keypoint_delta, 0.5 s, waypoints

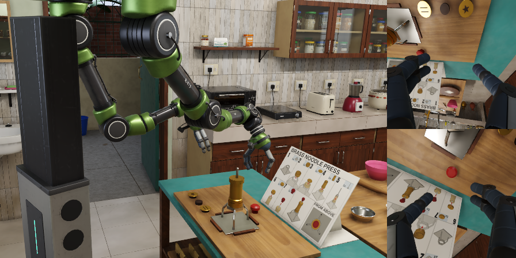R 286 549 1479, 0 100 0, -81 0 58, 63, tips 0 -41 145, 12 40 146, -12 40 146. L 55 503 1616, 34 94 0, -25 9 96, 72, tips 0 45 145, 12 -44 147, -12 -44 147. Base. Camera 774, 1 25 97, 100 -2 0

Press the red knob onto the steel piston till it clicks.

R499523500504500498497500503t500500500i500500500m500500500 L500523500499500505501499496t500500500i500500500m500500500 B500500500
